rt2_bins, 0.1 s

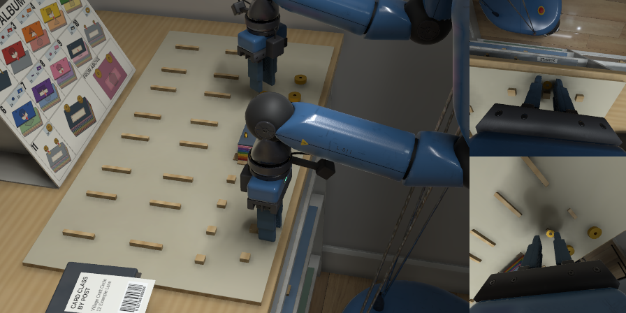R 443 -169 52, 0 0 -100, -52 -85 0, 26. L 331 225 23, 0 0 -100, 4 100 0, 26. Base. Camera 105 1167 918, 23 -76 -61, -96 -27 -2

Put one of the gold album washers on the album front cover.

0 128 128 128 128 128 128 184 128 128 128 128 128 128 196 128 128 128
